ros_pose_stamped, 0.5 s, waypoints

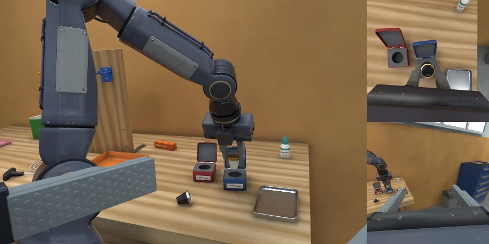R 383 -24 298, 46 88 -7, 89 -45 10, 110. L 260 548 91, 1 44 -90, 100 -3 0, 31. Camera 417 -125 363, -38 89 -25, 92 38 -7
right_pose: {position: {x: 0.3827, y: -0.0241, z: 0.2977}, orientation: {x: -0.606, y: -0.410, z: -0.600, w: 0.324}}
right_gripper: {position: 0.1100}
left_pose: {position: {x: 0.2600, y: 0.5484, z: 0.0906}, orientation: {x: -0.698, y: -0.680, z: -0.161, w: 0.156}}
left_gripper: {position: 0.0309}

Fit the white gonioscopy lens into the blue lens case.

right_pose: {position: {x: 0.3826, y: -0.0241, z: 0.2978}, orientation: {x: -0.606, y: -0.410, z: -0.600, w: 0.324}}
left_pose: {position: {x: 0.2603, y: 0.5554, z: 0.0803}, orientation: {x: -0.700, y: -0.677, z: -0.163, w: 0.157}}
left_gripper: {position: 0.0250}
